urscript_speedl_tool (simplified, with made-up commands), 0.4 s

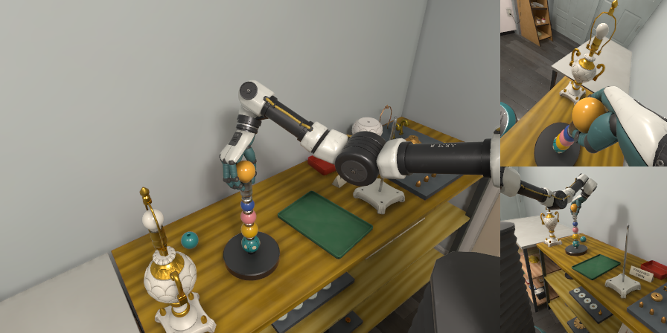R -45 551 704, 17 97 -20, -76 0 -65, 24, tips 16 25 124, 24 64 125, 6 65 125, -10 43 56, -22 42 51. Base. Camera 855, -3 58 82, 100 6 0

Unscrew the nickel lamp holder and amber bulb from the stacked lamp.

speedl(in_tool([0.000, -0.001, -0.001, -0.08, 0.01, 0.29]), a=5)
rq_move(227)
set_thumb([-0.003, -0.059, 0.020])
set_index([0.003, 0.027, 0.009])
set_middle([0.001, 0.026, 0.011])
set_ring([0.000, 0.000, 0.000])
set_little([0.000, 0.000, 0.000])
set_base([0.000, 0.000, 0.000])
